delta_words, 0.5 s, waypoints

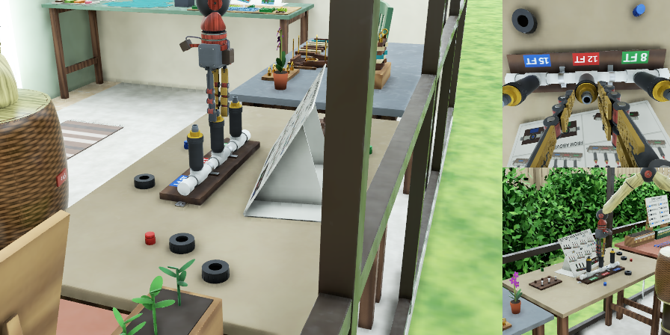R -95 463 1500, 0 100 0, 34 0 94, 38. Base. Camera 633, 0 38 92, 100 1 0

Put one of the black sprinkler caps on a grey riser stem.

R left 18 up 44 away 4 open 30
